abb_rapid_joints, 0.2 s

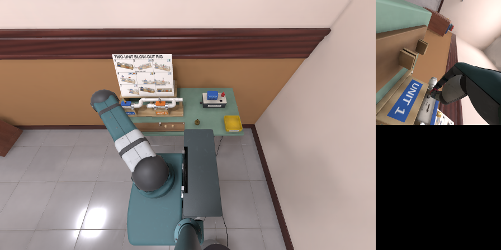R joints 51 77 99 -81 -76, 429 -509 100, 3 -97 -22, 99 0 14, 0, tips 15 38 124, 17 53 125, 6 45 63. Torso joints 775. Base. Head -90 58. Camera -60 104 912, 0 -53 -85, -100 0 0
MoveAbsJ [51.4,77.1,99.4,-81.2,-75.6], vmax, fine, tool0;
g_MoveTo 0.0;
Set_thumb [15.4,38.0,123.6];
Set_index [16.7,53.5,125.1];
Set_middle [6.4,44.6,63.0];
Set_torso [775.3];
Set_base [0.0,0.0,0.0];
Set_head [-90.1,58.1];

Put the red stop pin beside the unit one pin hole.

MoveAbsJ [51.6,77.2,98.9,-80.7,-75.6], vmax, fine, tool0;
Set_thumb [17.0,47.2,120.5];
Set_index [18.4,43.2,121.0];
Set_middle [6.3,44.5,62.8];
